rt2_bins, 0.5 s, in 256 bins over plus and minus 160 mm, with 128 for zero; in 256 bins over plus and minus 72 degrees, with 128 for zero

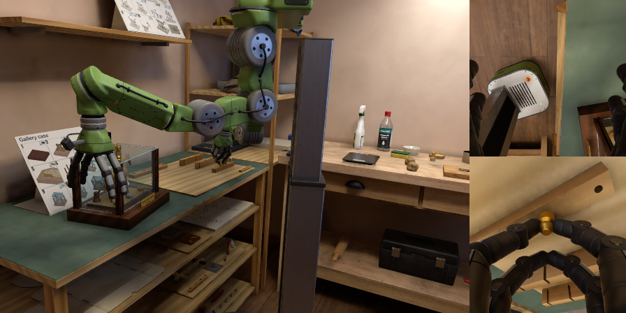R 276 -580 880, 19 -25 -95, 79 61 0, 8, tips 19 -13 146, 18 11 146, -18 5 145, -18 -6 145. L 440 449 1046, 0 0 -100, 92 -39 0, 126, tips 18 74 147, 18 -74 147, -18 -74 147, -18 74 147. Base. Camera 0 1332 1356, 10 -97 -23, -99 -11 4

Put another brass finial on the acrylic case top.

0 152 154 155 128 128 128 255 128 128 128 128 128 128 128 128 128 128 128 128 128 128 128 128 128 128 0 128 128 128 128 128 128 128 128 128 128 128 128 128 128 128
